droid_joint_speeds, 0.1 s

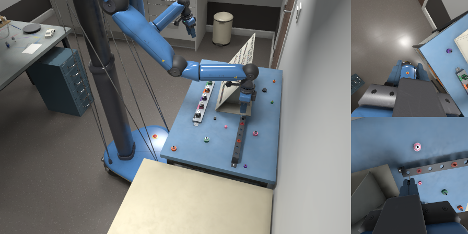R joints 6 33 61 0 -93 10, 627 -271 163, 1 0 -100, -28 -96 0, 6. L joints 29 -8 127 0 -105 0, 378 379 228, 22 12 -97, 48 -88 0, 40. Torso joints 822. Base. Camera 370 -1219 1067, -6 70 -71, 100 4 -4

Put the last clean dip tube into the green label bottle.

[-0.03, -0.68, 1.15, -0.04, -0.41, 0.21, 0.99, 0.01, 0.00, 0.00, 0.00, 0.00, -0.01, 0.57, 0.000, 0.000, 0.000, 0.00]
